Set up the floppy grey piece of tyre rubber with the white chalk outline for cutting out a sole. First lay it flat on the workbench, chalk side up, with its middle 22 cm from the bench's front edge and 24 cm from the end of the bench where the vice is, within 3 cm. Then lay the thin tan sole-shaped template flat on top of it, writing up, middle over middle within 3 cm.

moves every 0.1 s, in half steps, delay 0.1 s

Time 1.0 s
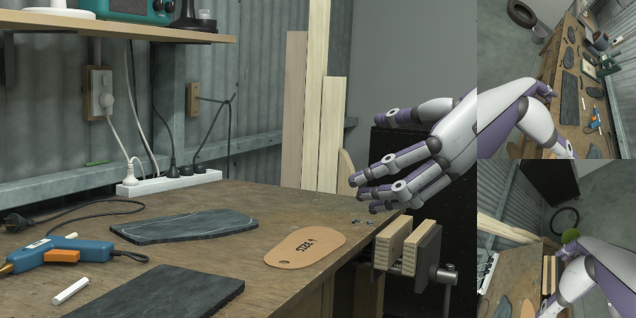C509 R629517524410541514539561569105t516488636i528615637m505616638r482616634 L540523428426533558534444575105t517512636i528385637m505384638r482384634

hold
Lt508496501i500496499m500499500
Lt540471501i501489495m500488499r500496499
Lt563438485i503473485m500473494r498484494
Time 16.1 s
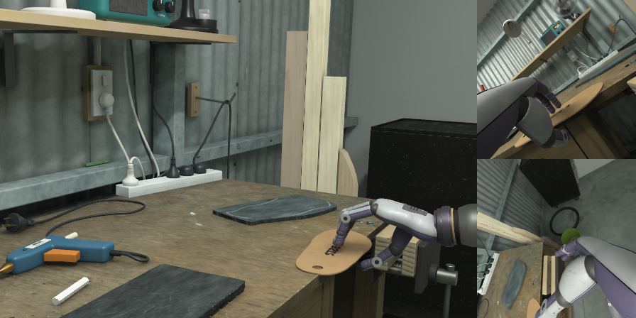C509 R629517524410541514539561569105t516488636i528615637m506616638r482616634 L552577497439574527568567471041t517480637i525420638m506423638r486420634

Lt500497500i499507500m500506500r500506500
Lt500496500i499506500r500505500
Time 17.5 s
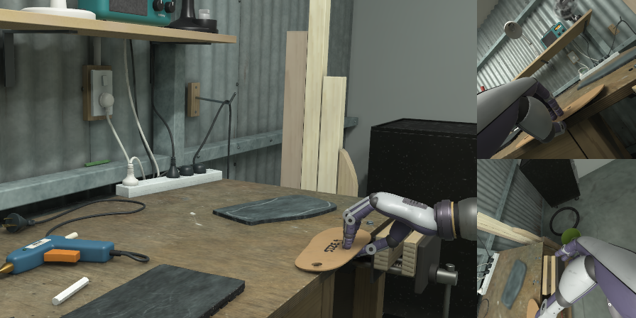C509 R629517524410541514539561569105t516488636i528615637m505616638r482616634 L551573497438574527568567471007t517464636i523440637m505439637r488442634

L481448513t500493498i499507497m500503499
L476446516t500492498i499508497r500501500
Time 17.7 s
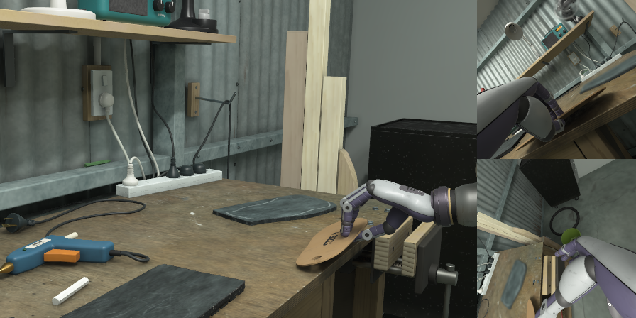C509 R629517524410541514539561569105t516488636i528615637m506616638r482616634 L550567498438574527568567471002t517460635i523442637m506441636r488443633

L471444523t500491497i499508497m500503499
L468444526t501490497r500502499
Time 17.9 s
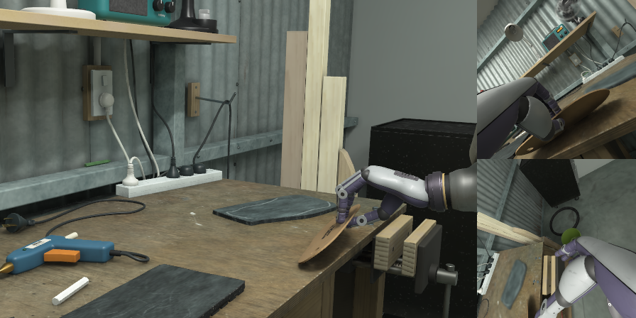C509 R629517524410541514539561569105t516488636i528615637m505616638r482616634 L547561500439574526568567471000t517459635i523443636m506442636r488444633

L472454524t501489497i499509497m500503500
L478464518500500500500
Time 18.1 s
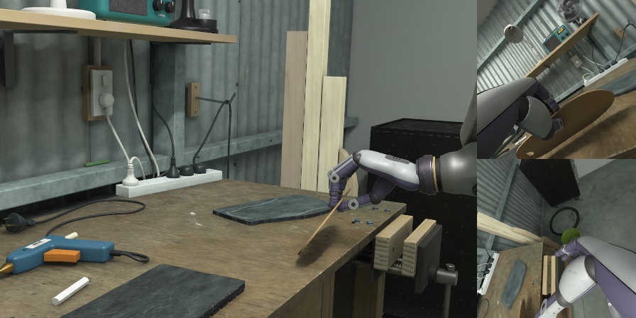C509 R629517524410541514539561569105t516488636i528615637m505616638r482616634 L544555503439574527568567471000t517458635i523443637m505443636r488444633

L488478508i499510497m500504499
Lt501488496i499511496m500504498
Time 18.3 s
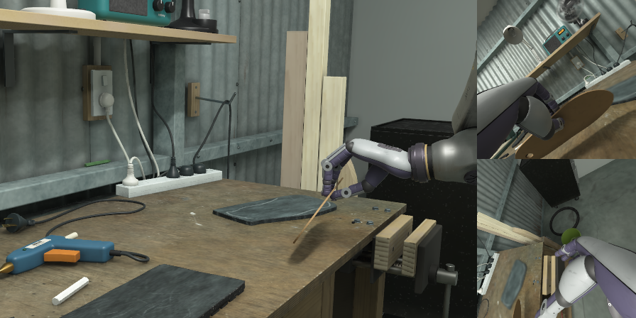C509 R629517524410541514539561569105t516488636i528615637m506616638r482616634 L541551505439575526568567471000t517458635i523443637m505443636r488444633

L502500501m500505498
hold
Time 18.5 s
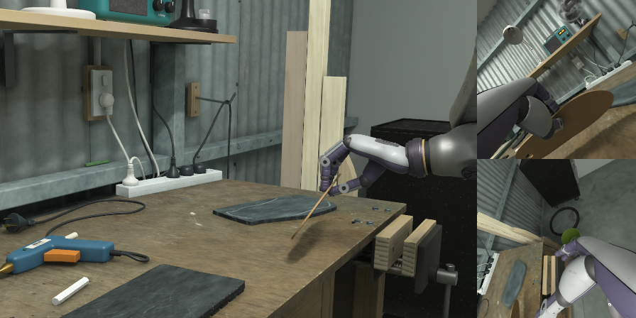C509 R629517524410541514539561569105t516488636i528615637m505616638r482616634 L541550505439575526568567471000t517459635i523444638m506444636r488444633

L499500504
L495500522500506500500
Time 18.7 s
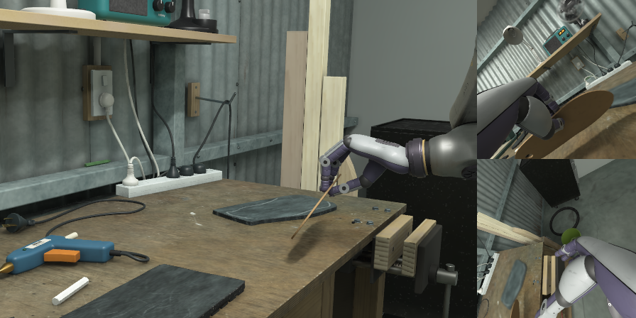C509 R629517524410541514539561569105t516488636i528615637m506616638r482616634 L541550505439574526568567471000t517459635i523444638m505444636r488445633

L490502546500512500500
L482502571500516500500
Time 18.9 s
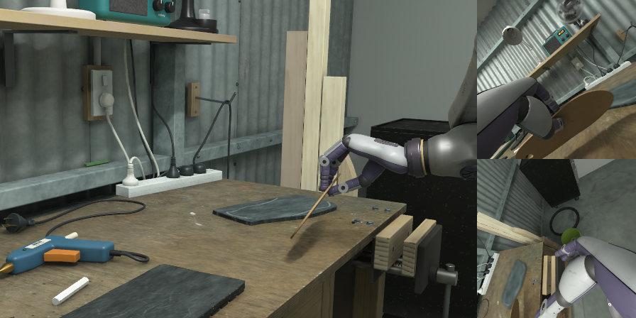C509 R629517524410541514539561569105t516488636i528615637m506616638r482616634 L540550508439574528568567469000t517459635i523444637m505444637r488445633

L477500590502522501500
L476498597502524501500
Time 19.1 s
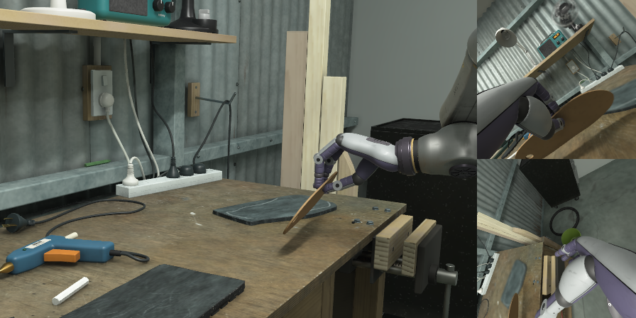C509 R629517524410541514539561569105t516488636i528615637m506616638r482616634 L539551515441575531566567465000t517459635i523444637m505445637r488445633

L478498599500524500500
L477500600500526500500
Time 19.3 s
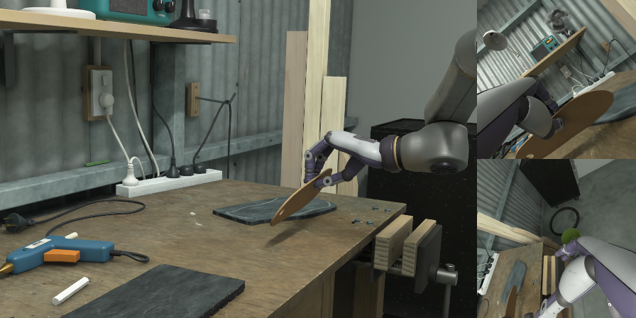C509 R629517524410541514539561569105t516488636i528615637m505616638r482616634 L536551526444574536563567460000t517459635i523444637m506445637r488445633

L475500602502526501500
L475500602502526501500
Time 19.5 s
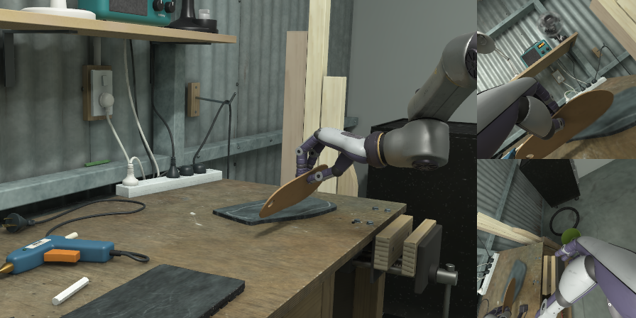C509 R629517524410541514539561569105t516488636i528615637m506616638r482616634 L534551537447575540559566454000t517459635i523444637m505445637r488445633

L477500600503524500500t500488496i499509496m500505497r500502499
L476506592503522500500
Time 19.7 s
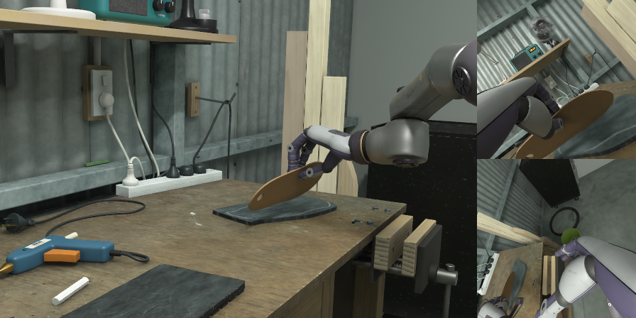C509 R629517524410541514539561569105t516488636i528615637m506616638r482616634 L532551549451575545554567449000t517459635i523444637m506445637r488445633

L478514580502520501500
L479528553500512500500
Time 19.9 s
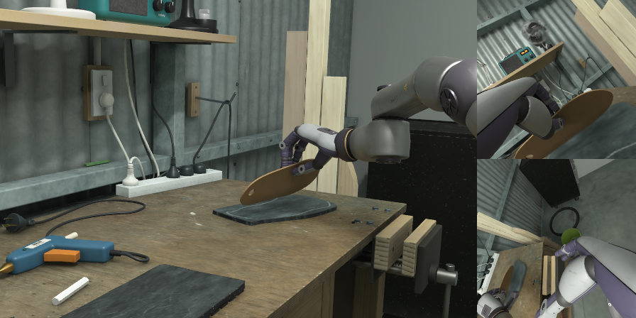C509 R629517524410541514539561569105t516488636i528615637m505616638r482616634 L529552559455575549550567445000t517459635i523444637m505445636r488445632

L488538527t500491497i499507498m500504498r500501500
L499538504497502495500t500497499i500502499m500501499r500501500
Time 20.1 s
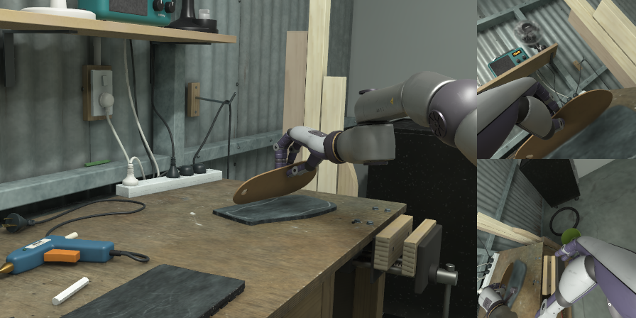C509 R629517524410541514539561569105t516488636i528615637m506616638r482616634 L527555565457575551547566442000t517459635i523444637m505445636r488445632

L509534492492502491500t500501500i500499500m500499500r500499500
L506538492488500490500t500501500m500498500r500498500
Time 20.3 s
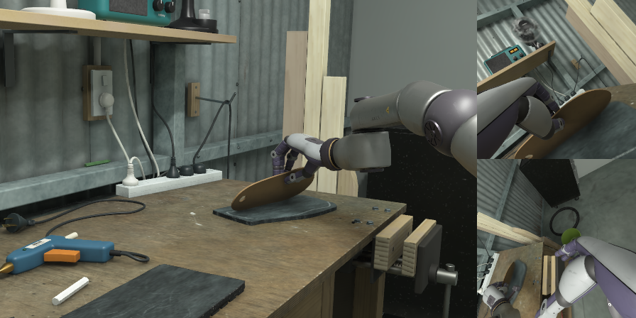C509 R629517524410541514539561569105t516488636i528615637m505616638r482616634 L527558566459576550548565441000t517459635i523444638m505445636r488446632

L503532497488500490500m500499500r500499500
L501524498488500490500i500499500m500499500r500498500
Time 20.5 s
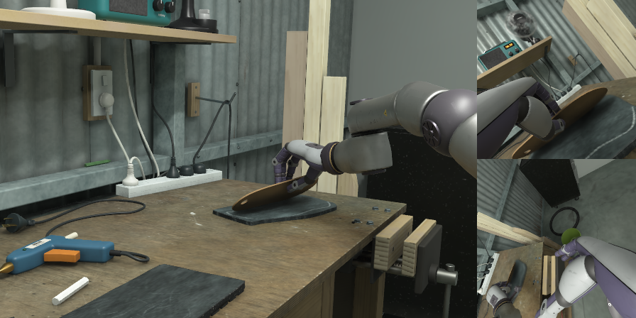C509 R629517524410541514539561569105t516488636i528615637m506616638r482616634 L528562565462580547550561438001t517461636i523442638m505444636r488445632

L501524498488500490500t500502500i500498500m500498500r500497500
L501526498489500491500t500509500i501488499m500488501r499489500
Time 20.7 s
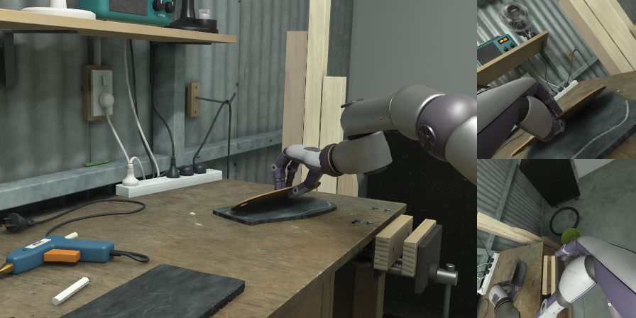C509 R629517524410541514539561569105t516488636i528615637m505616638r482616634 L528565564465583543553556436003t517462636i523441638m505443636r488444632

L500528500491500492500t500510500i501486499m500486501r499491500
L500520500494502495500t500509500i501487498m500487500r499490501
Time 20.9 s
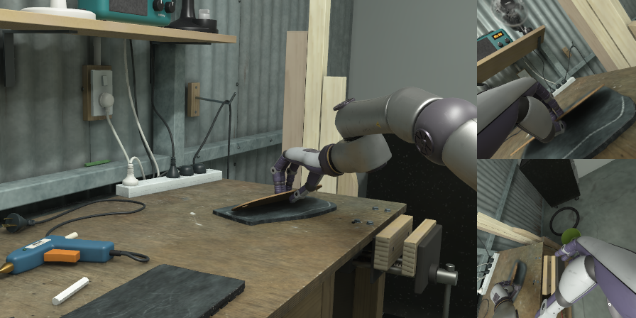C509 R629517524410541514539561569105t516488636i528615637m506616638r482616634 L529567564467586540554552434011t517466636i523437638m506439637r487440632

Lt500505501i500495500m500494501r499493501
Li500501501m500500501
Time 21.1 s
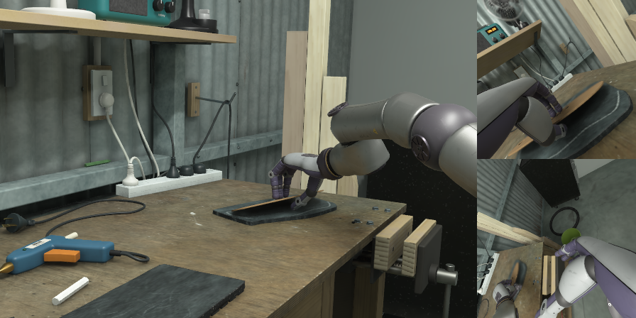C509 R629517524410541514539561569105t516488636i528615637m505616638r482616634 L529570564469587538555549432026t517471636i524427637m506429637r487434633

Li500503501
Lm500502500
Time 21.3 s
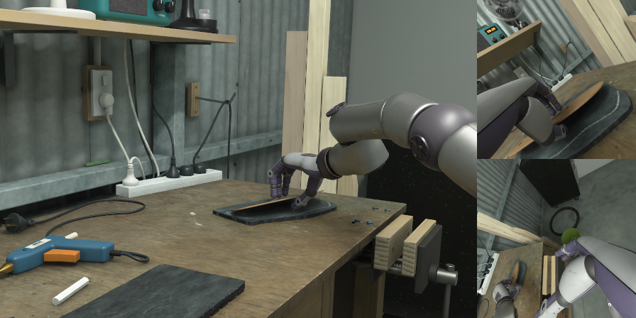C509 R629517524410541514539561569105t516488636i528615637m505616638r482616634 L529570564469587538555549432028t517471636i524426637m505427638r486429633

L503502497t499499501m500500499r500499500
L510502488t500497500i500501500m500501500r500504500
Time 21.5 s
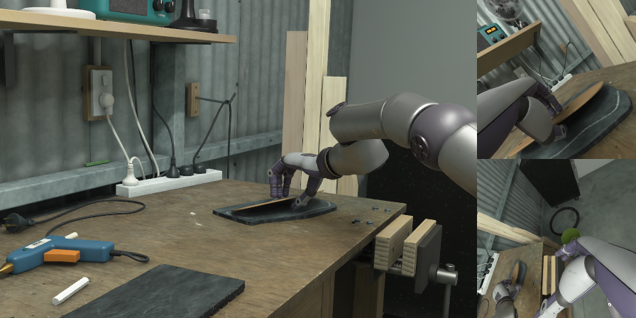C509 R629517524410541514539561569105t516488636i528615637m506616638r482616634 L529570564469587538555549432026t517471637i524428638m506429638r486429633

L518498478t500496499i500502499m500502499r500505500
L524492468t500499500i500501500m500501500r500502500
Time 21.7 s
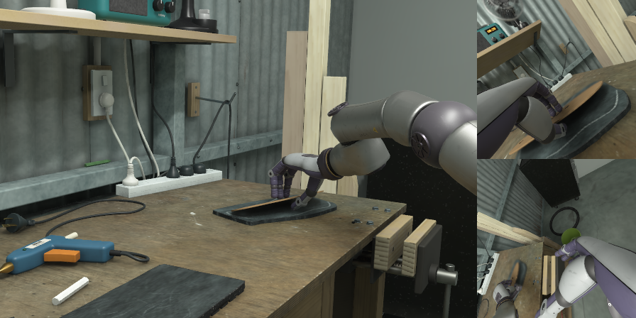C509 R629517524410541514539561569105t516488636i528615637m506616638r482616634 L530570563469587538555549432023t517468637i524429638m506429638r486429633

L526484462500502500500t500502500i500498500m500497500r500496500
L527462455500506500500t500510501i501490501m500490501r499490500
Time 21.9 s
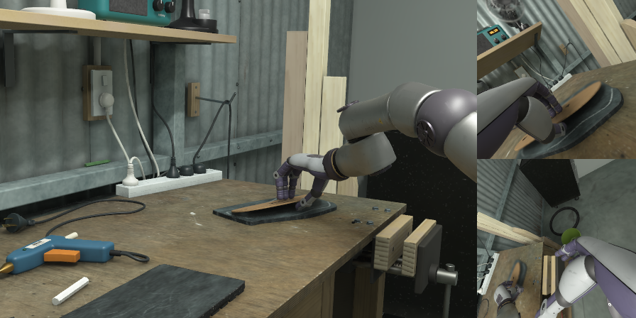C509 R629517524410541514539561569105t516488636i528615637m505616638r482616634 L532569560469587538555549432020t517467636i524430637m506430637r487432633

L525442448500510500500t500504500i500496500m500496500r499494500
L523432444500512500500t500507500i501493500m500493500r499492500
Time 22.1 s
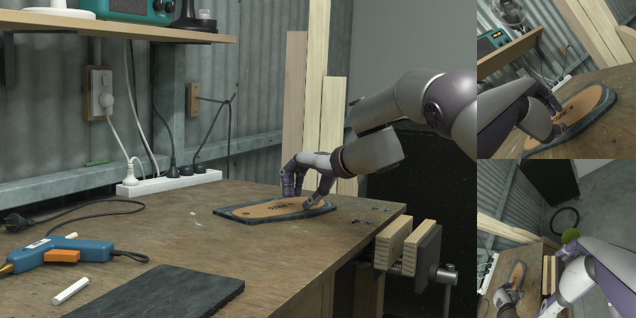C509 R629517524410541514539561569105t516488636i528615637m505616638r482616634 L535566555470587539553549431027t517470637i524426638m505426638r486428634

L523430444500512500500t500502500i500499500m500499500r500497500
L523432447500512500500t500507500i501493500m500493500r499492500
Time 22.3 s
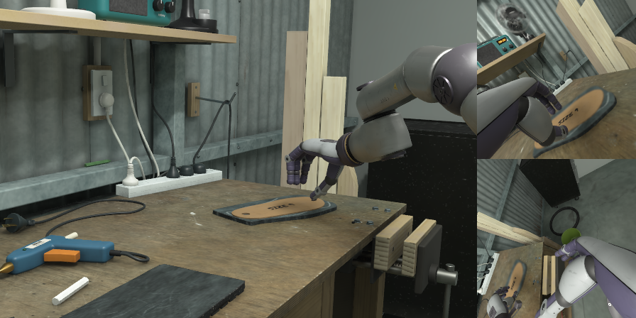C509 R629517524410541514539561569105t516488636i528615637m506616638r482616634 L538558549472587541550550429034t517474637i525423638m506423638r486424634

L524436450500512500500t500502500i500498500m500498500r500498500
L518452460500510500500t500507500i501494500m500493500r499493500
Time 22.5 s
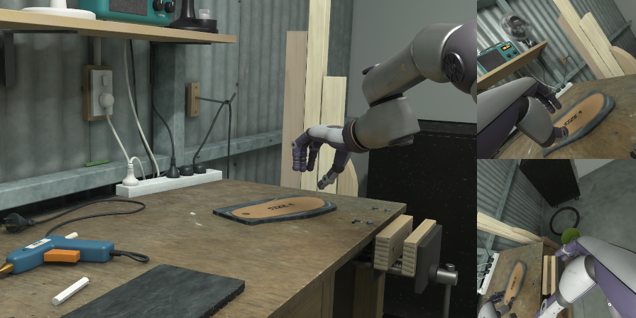C509 R629517524410541514539561569105t516488636i528615637m505616638r482616634 L540550543473586542546550427039t517476637i525421638m506420638r486420634

L510466472500508500500t500511500i501490500m500490500r499490500
L504484485t500516500i501485500m500485500r499485500
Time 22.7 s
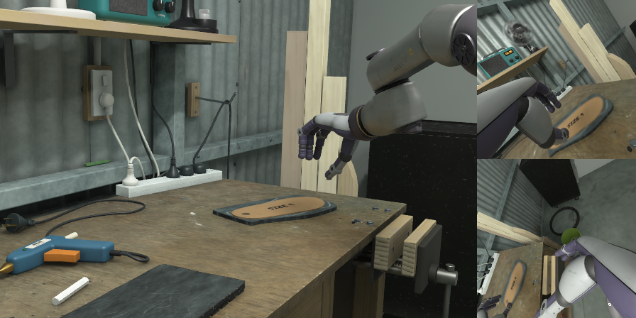C509 R629517524410541514539561569105t516488636i528615637m506616638r482616634 L543545538475586544543551425044t517479637i525418638m505418638r485417634

Lt500517500i502483500m500483500r498483500
Lt500518500i501485500m500482500r498483500
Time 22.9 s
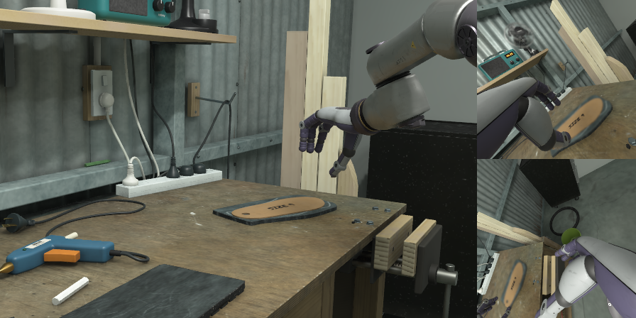C509 R629517524410541514539561569105t516488636i528615637m505616638r482616634 L543542537475586544542551425062t517488637i526409638m506409638r485409634

Lt500514500i501487500m500486500r499486500
hold
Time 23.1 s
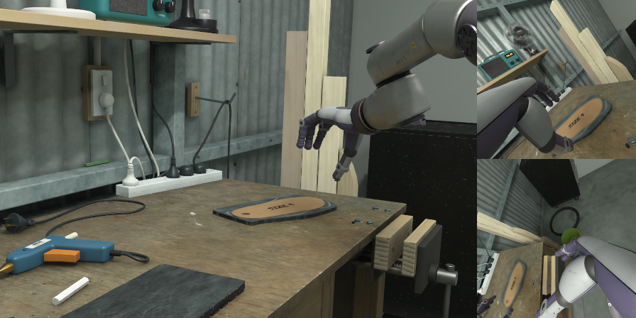C509 R629517524410541514539561569105t516488636i528615637m506616638r482616634 L543542536475586544542550425084t517499637i527399638m506398638r484398634

hold
hold
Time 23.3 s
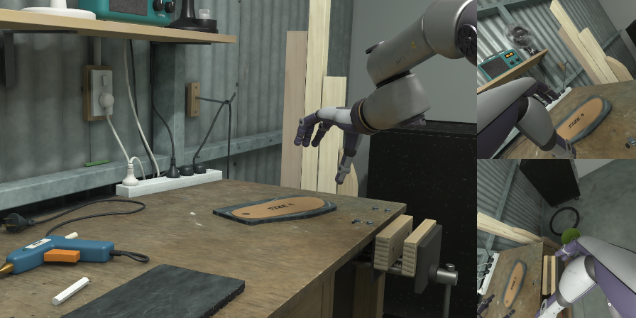C509 R629517524410541514539561569105t516488636i528615637m505616638r482616634 L543543537475586544542550425099t516507637i528392638m505390638r483390634

hold
hold
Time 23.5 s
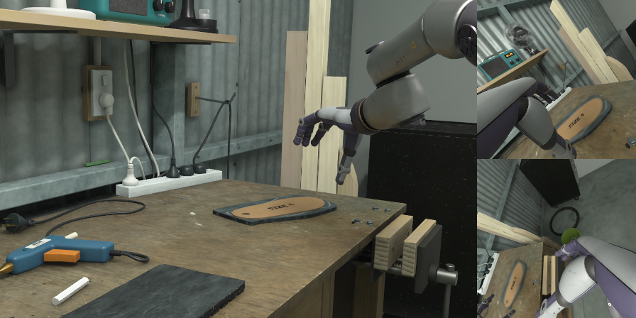C509 R629517524410541514539561569105t516488636i528615637m506616638r482616634 L543543537476586544542550425100t516507637i528391638m506390638r483389634

hold
hold
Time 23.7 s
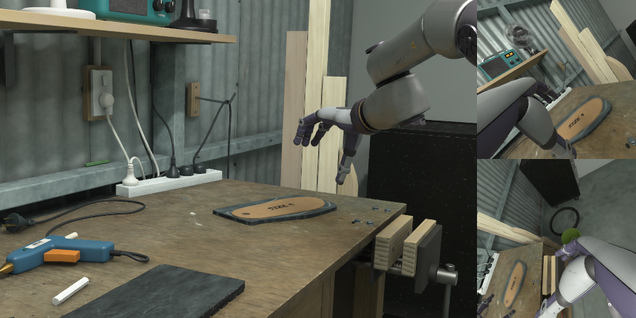C509 R629517524410541514539561569105t516488636i528615637m505616638r482616634 L543543537476586544542550425100t516507637i528391638m505390638r483389634

hold
hold
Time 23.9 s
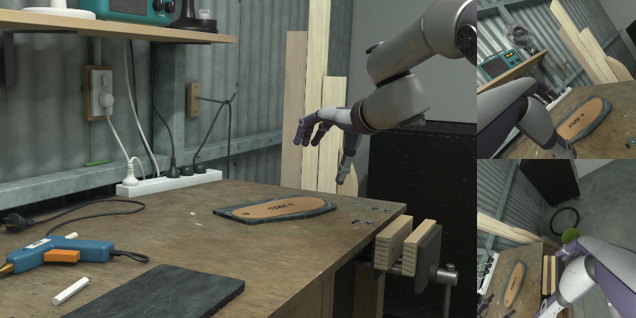C509 R629517524410541514539561569105t516488636i528615637m506616638r482616634 L543543537476586544542550425100t516507637i528391638m506390638r483389634

hold
hold
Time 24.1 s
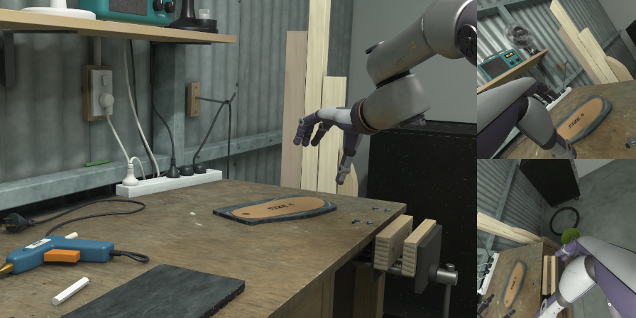C509 R629517524410541514539561569105t516488636i528615637m506616638r482616634 L543543537476586544542550425100t516507637i528391638m505390638r483389634

done
